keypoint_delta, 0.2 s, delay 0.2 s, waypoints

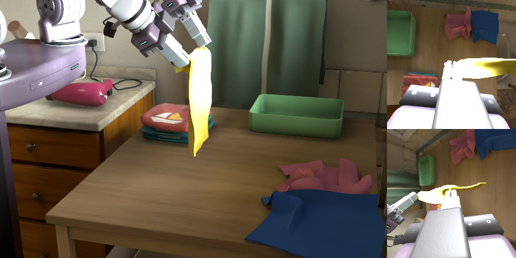R -29 270 1161, 59 72 37, -11 53 -84, 3. L 20 268 1344, 52 82 -23, -41 0 -91, 3. Base. Camera 1383, 0 34 94, 100 1 0

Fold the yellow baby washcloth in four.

R501499500499503497500498504 L500500501503499504499499496 B500500500
